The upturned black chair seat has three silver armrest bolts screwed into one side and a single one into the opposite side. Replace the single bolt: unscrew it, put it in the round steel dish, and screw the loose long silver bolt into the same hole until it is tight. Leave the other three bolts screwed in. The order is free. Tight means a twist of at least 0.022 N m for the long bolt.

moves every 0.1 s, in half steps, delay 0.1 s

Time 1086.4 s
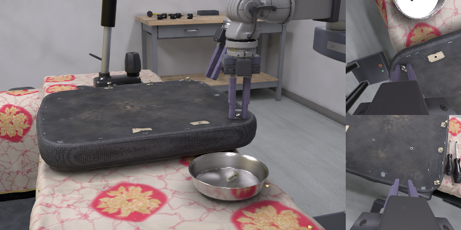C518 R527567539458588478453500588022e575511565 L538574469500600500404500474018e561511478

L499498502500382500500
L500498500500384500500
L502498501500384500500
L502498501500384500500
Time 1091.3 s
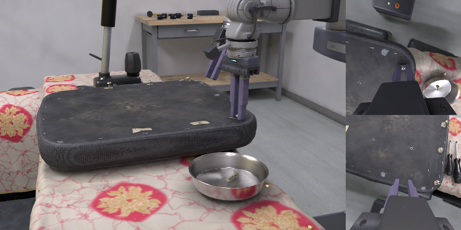C518 R527567539458588478453500588022e575511565 L538574469500600500562500421021e561511479

L499498502500390500500
L500498500500386500500
L502498501500384500500
L500498500500382500500
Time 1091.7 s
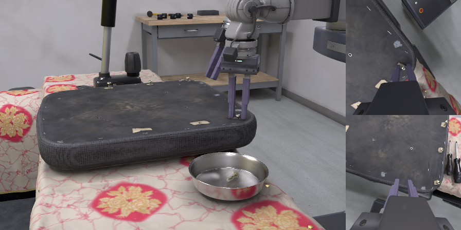C518 R527567539458588478453500588022e575511565 L538574469500600500599500487017e561511479

L500498500500382500500
L500498500500386500500
L502498501500386500500
L502498501500384500500
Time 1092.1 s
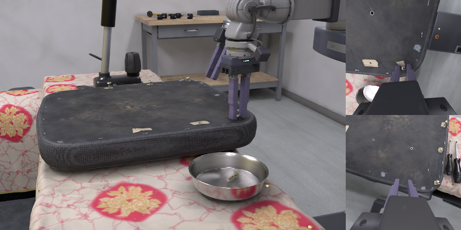C518 R527567539458588478453500588022e575511565 L537574469500600500576500565017e561511479

L500498500500384500500
L500498500500384500500
L500498500500384500500
L500498500500384500500
